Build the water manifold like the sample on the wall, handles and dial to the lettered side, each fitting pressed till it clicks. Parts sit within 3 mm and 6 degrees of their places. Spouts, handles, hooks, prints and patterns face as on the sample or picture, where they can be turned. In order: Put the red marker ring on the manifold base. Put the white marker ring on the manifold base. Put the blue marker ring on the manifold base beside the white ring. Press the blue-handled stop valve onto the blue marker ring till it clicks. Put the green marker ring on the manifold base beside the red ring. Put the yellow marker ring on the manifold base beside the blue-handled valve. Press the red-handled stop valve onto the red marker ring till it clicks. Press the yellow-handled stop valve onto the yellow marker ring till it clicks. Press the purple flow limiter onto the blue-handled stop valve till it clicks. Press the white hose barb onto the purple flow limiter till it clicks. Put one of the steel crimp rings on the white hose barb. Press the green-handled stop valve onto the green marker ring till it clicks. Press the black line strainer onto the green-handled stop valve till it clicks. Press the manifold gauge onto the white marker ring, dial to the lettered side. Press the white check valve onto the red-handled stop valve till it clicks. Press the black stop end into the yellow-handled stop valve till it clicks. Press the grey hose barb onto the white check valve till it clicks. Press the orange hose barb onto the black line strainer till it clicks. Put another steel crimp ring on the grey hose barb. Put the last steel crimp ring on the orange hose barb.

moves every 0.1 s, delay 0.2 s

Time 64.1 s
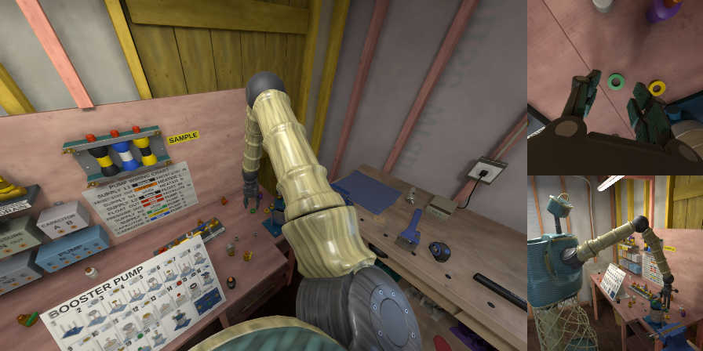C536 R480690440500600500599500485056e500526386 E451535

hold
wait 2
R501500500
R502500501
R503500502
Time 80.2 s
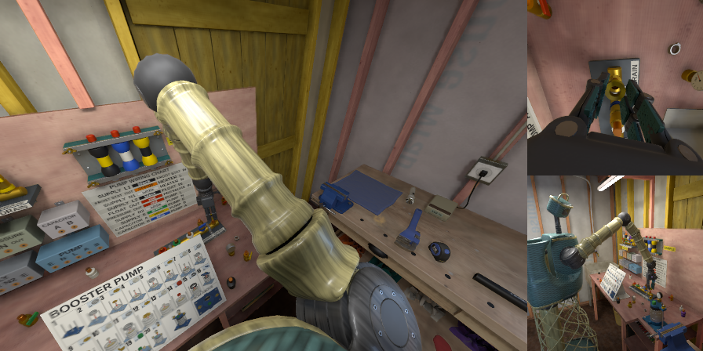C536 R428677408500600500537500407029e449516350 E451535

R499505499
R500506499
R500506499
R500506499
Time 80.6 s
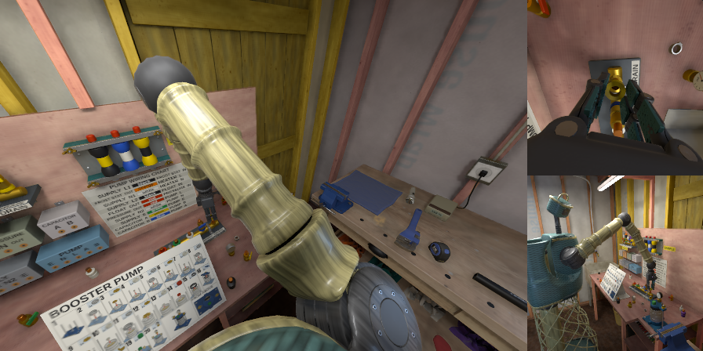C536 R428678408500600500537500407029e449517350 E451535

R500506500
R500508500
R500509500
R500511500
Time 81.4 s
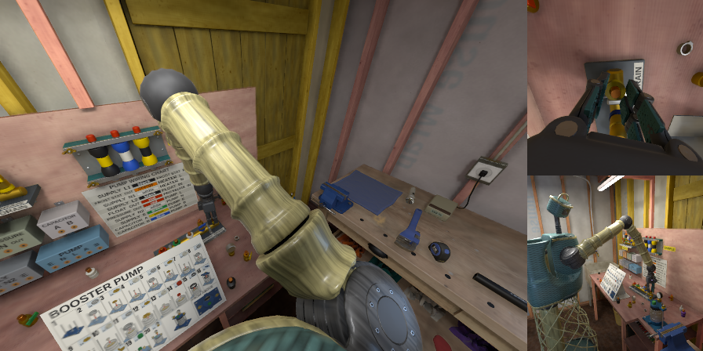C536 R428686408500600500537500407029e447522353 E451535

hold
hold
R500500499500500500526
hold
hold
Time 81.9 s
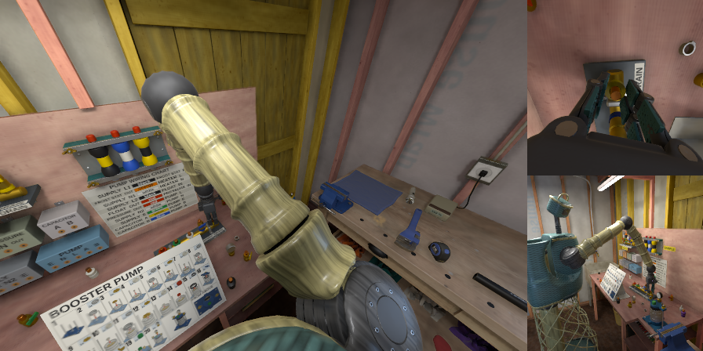C536 R428687408500600500537500407029e447524354 E451535

hold
R500499500
R500495500
R500489501
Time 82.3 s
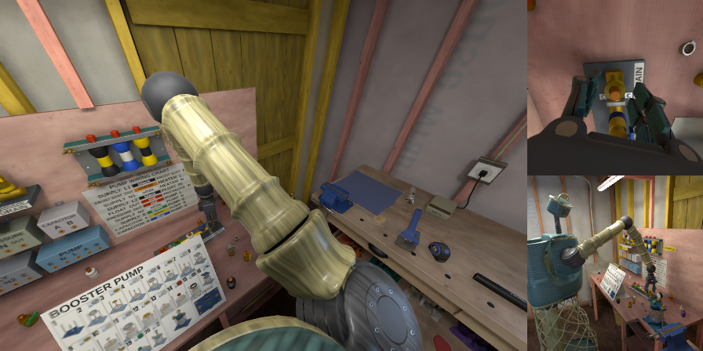C536 R428687408500600500537500407055e447524354 E451535

R501482507
R502478515500498500500
R503481527500492500500
R504486537501483500500e521499519
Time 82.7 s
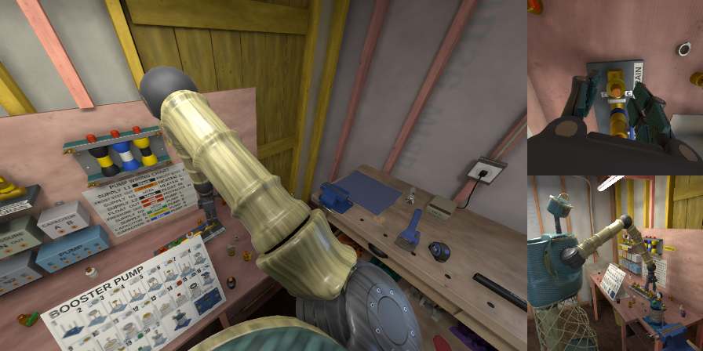C536 R428682410499600500537500407055e448521353 E451535

R505490542501470501500e530501527
R505492543502459501500e535504531
R505494543503454501500e536507532
R505496543504453501500e537510532
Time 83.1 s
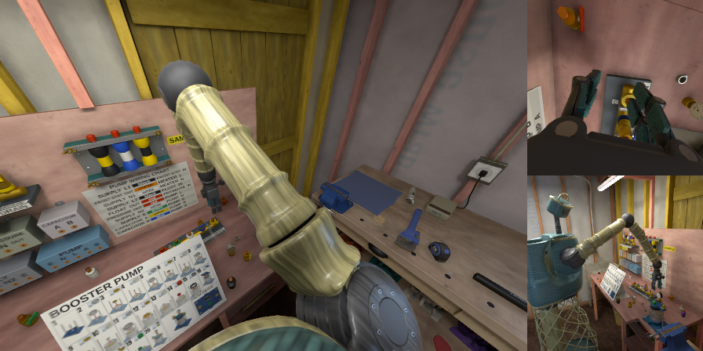C536 R430675425499600501560501420055e457519360 E451535

R504501543504452500500
R504506541504453500500
R503512535505454500500
R503515527505458499500
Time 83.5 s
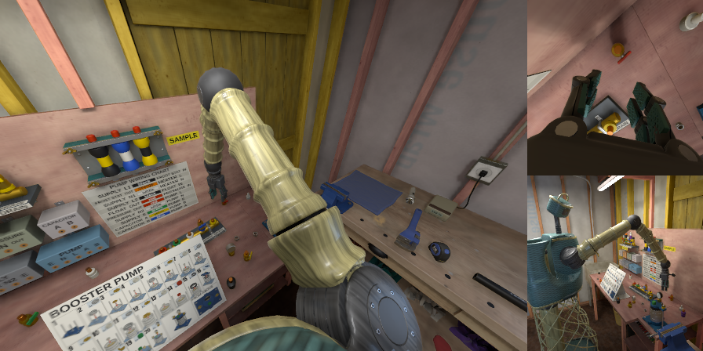C536 R432673442497600504596504472055e473525374 E451535

R501514515504469499500
R499510505503480500500
R499505500502490500500
R498501499
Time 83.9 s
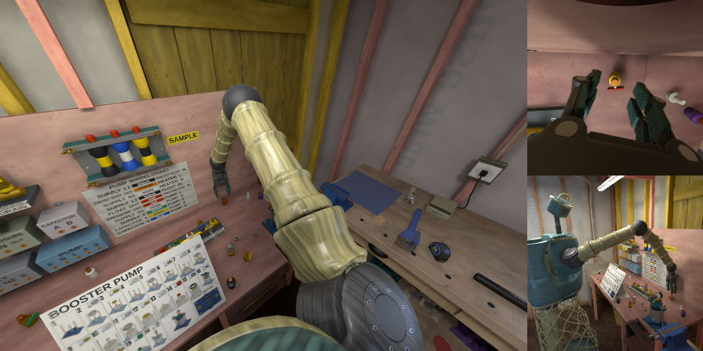C536 R433680456494600508591502541055e484534384 E451535

hold
hold
hold
hold
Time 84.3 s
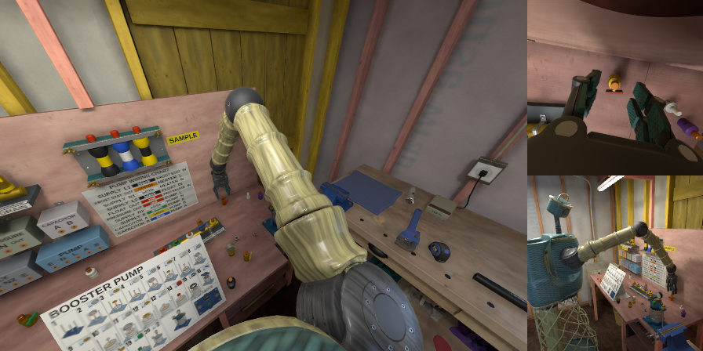C536 R433681457493599509587501549055e484536385 E451535

hold
R499499498
hold
R500499499
hold
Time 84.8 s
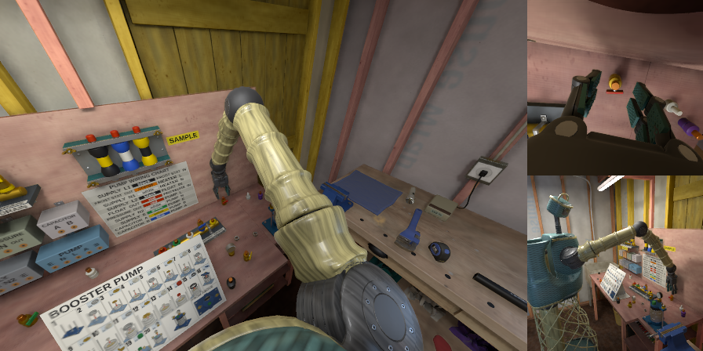C536 R433681457493599509587501548055e484536385 E451535

hold
R500503500500486499500
R501507500501474498500
R501514501501482499500
R500518501
R498515500500499500500
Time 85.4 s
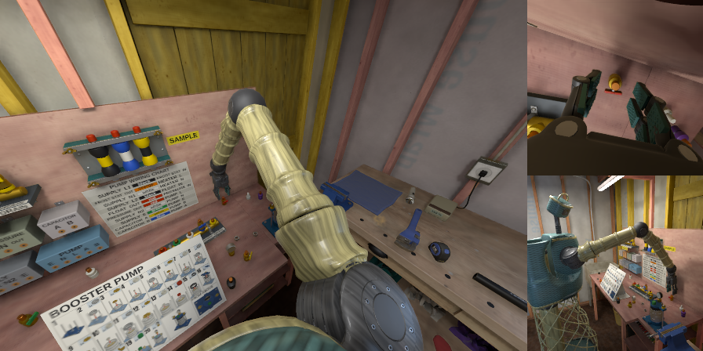C536 R433683457493599509576499565055e487538387 E451535

R498509500
hold
hold
hold
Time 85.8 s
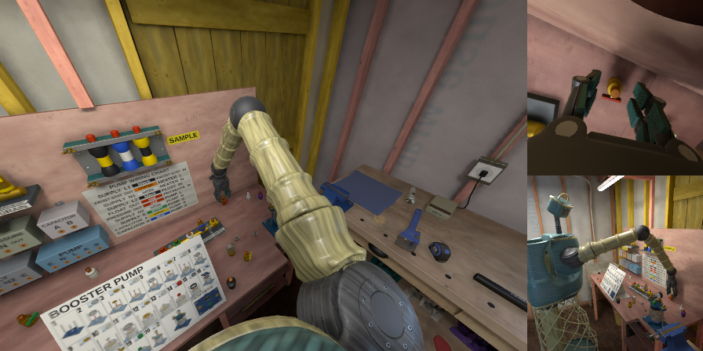C536 R433689457493599508573499569056e487543388 E451535

R500500499
hold
hold
R500499500500500500460
R499499500500500500460
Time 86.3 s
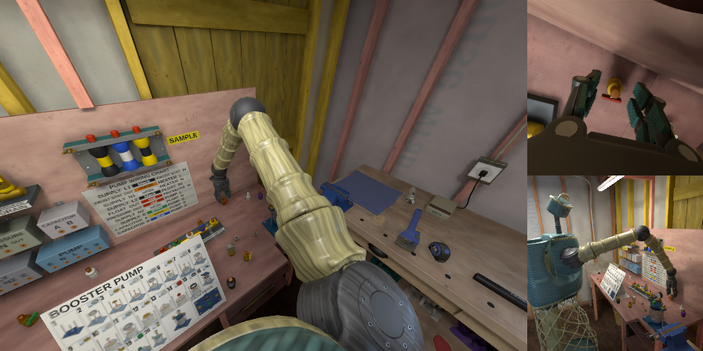C536 R433689457493599509573499569055e487543389 E451535

R499499499500500500460
R500499499500500500470
hold
hold
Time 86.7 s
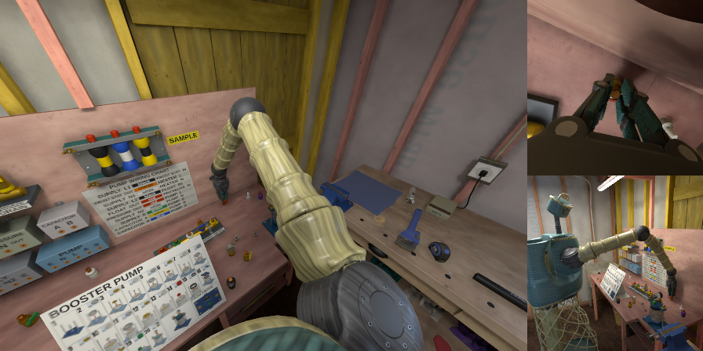C536 R433689457493599508573499569012e487543389 E451535

R499497498
R499492496
R493489486
R484491470
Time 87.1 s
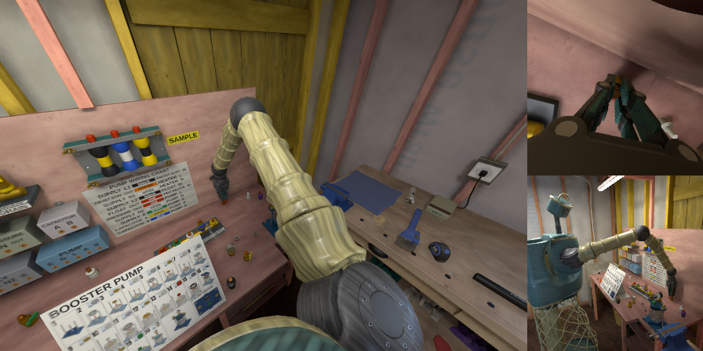C536 R433689457493599508573499569011e487543388 E451535

R475491457500500499500
R471490449
R469487446499501499500
R470486445498501499500e472477473
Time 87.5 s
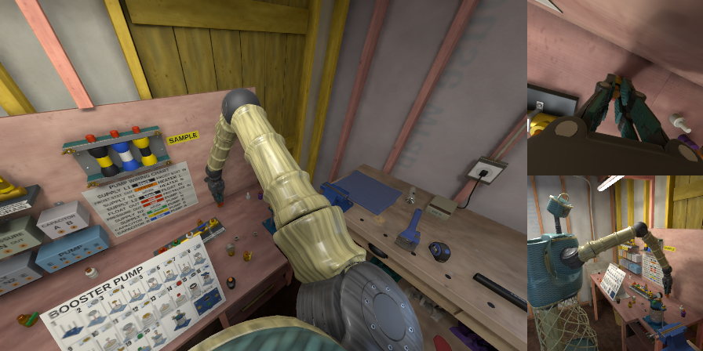C536 R426686445493599508573499569011e480535383 E451535

R469485445498501499500e474478472
R469484445498500498500e474479471
R467481446498500498500e474479469
R467480446e475479467
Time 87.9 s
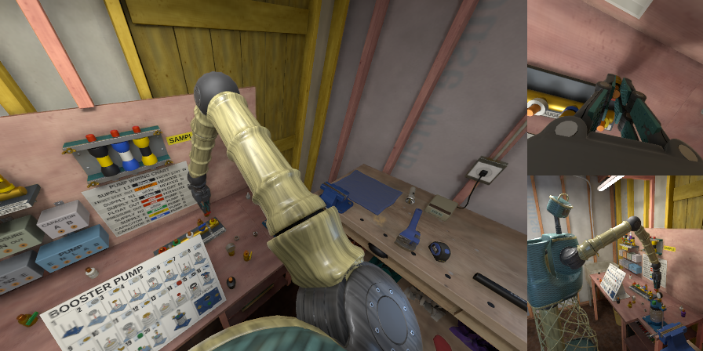C536 R413680421494600507574499568011e467524370 E451535

R469480447498501499500e477480466
R470479447
R469478448498500499500
R468479448498500499500
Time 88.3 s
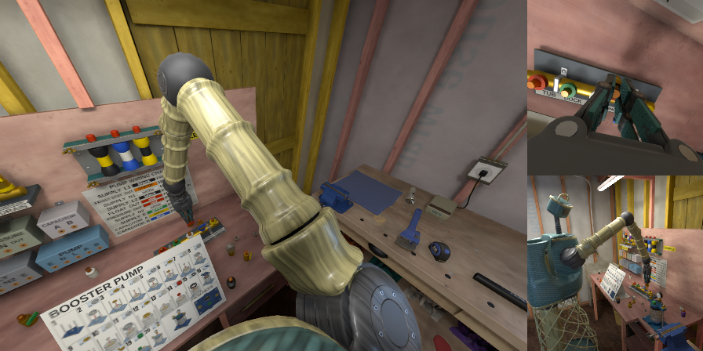C536 R399672398497600505574499567011e456515355 E451535

R470484450498501499500
R474491455498501499500
R480500467
R489509484
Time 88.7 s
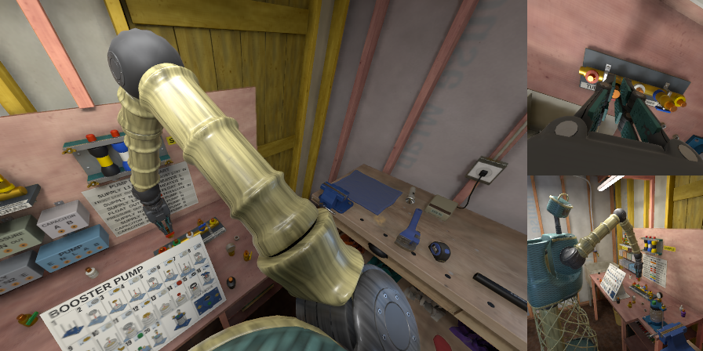C536 R387664377498600503574499567011e447507339 E451535

R496510495499500500500
R500505499
hold
hold
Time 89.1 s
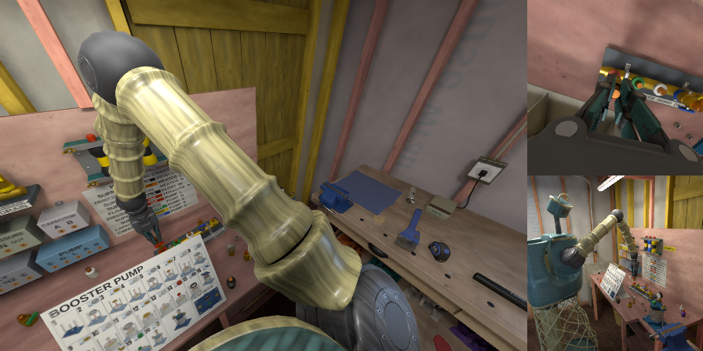C536 R380665365499600501575500567011e442509334 E451535

hold
R499504500
R498507499
R498507499
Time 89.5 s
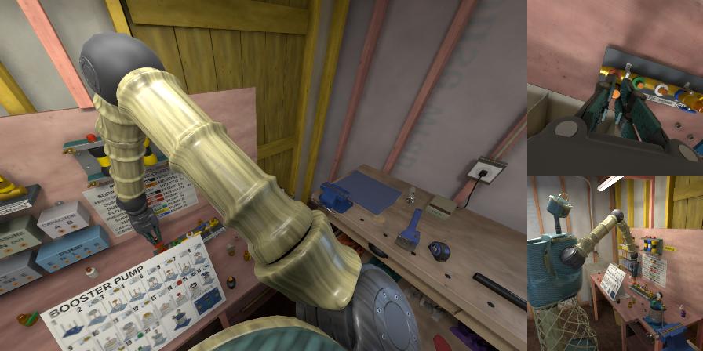C536 R380666365499600501575500566011e442509334 E451535

R500507500
R501507500
R500506499
R499507499
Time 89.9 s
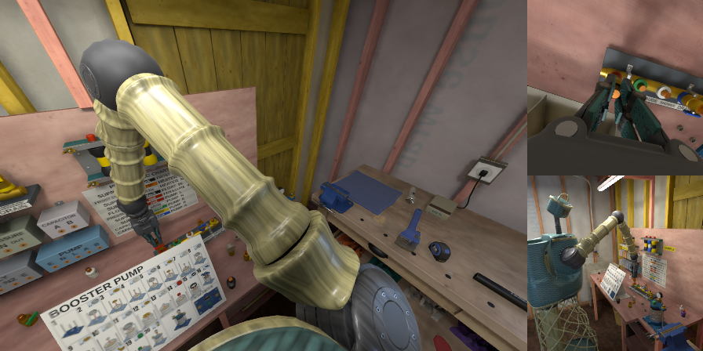C536 R379669365499600501575500566011e440512335 E451535

R500509499
R500512499
R500514499
R500516499499500500500
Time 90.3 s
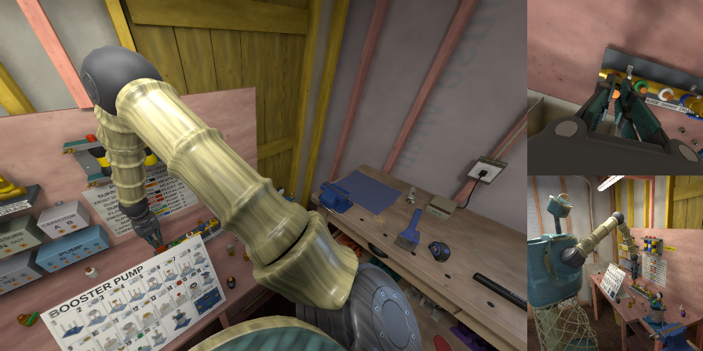C536 R379672365499600502575500566011e438514335 E451535

R500519500
R499516500
R499517500
hold
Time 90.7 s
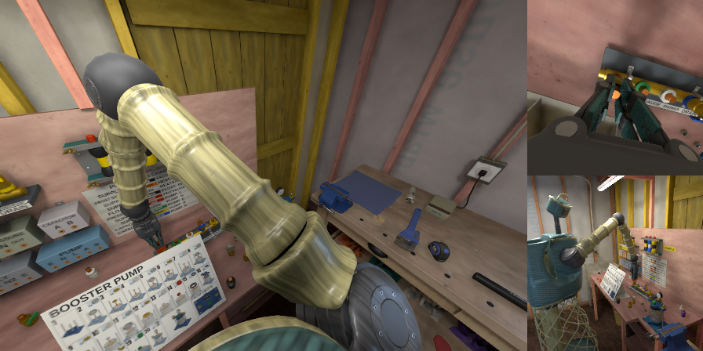C536 R379674365499600501575500566011e437516337 E451535

hold
R499510499
R499504499
R499500499
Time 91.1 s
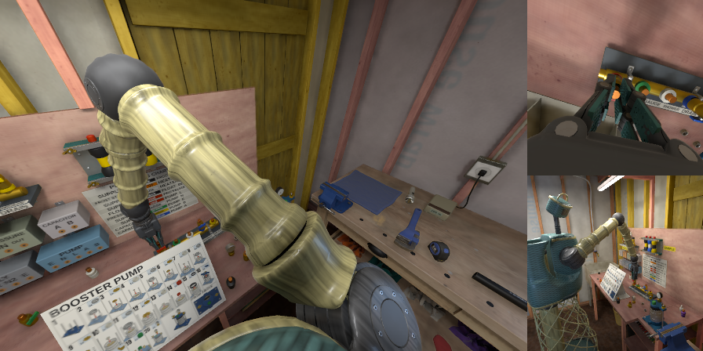C536 R379674366499600501575500566011e437516337 E451535

R499497499
R499496499
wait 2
R499496499500499500540
R499496499500499500540
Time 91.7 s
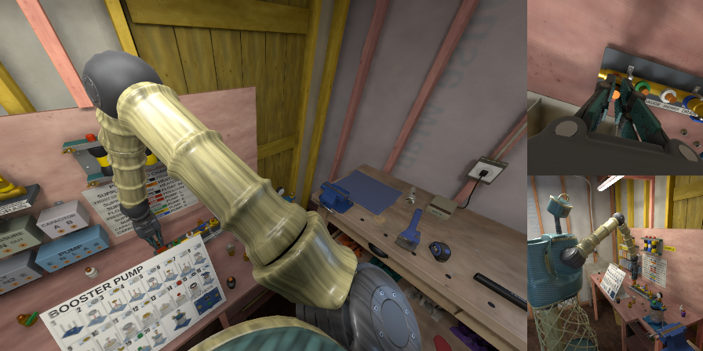C536 R379674365500600501575500566011e438515335 E451535

R500497499500500500540
R501501499499500500522
hold
R501501501500500500500
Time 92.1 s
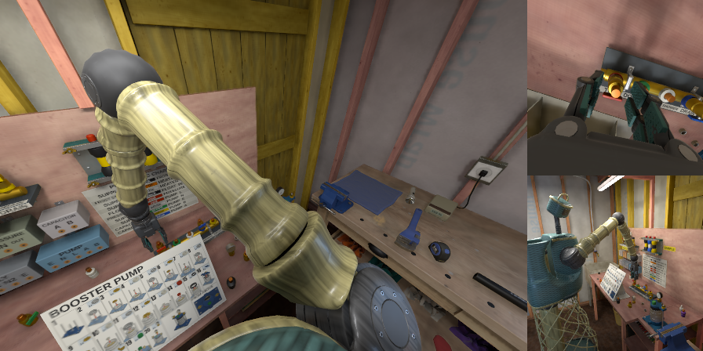C536 R379673365500600501574500567055e438515335 E451535

R500496500
R499489499
R505483506
R514478518
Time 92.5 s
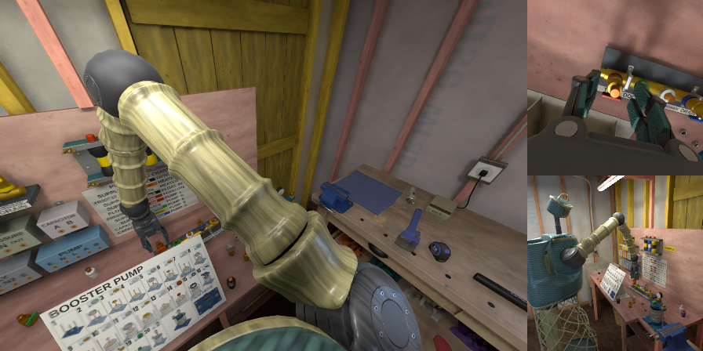C536 R379672365500600501574500567056e439514336 E451535

R529480524500498500500
R548488522500496500500e534481523
R559496517500493500500e538482525
R563502511499491500500e536485522
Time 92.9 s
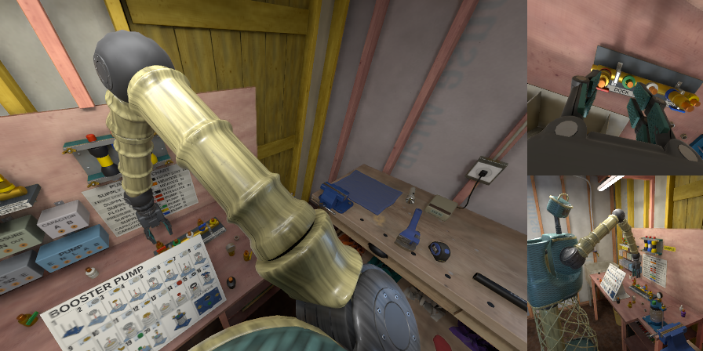C536 R386664371500600501574500568056e446508339 E451535

R563506506499490499500e533489519
R563507504500489499500e531490517
R563509501500489499500e528492516
R563510498500490500500
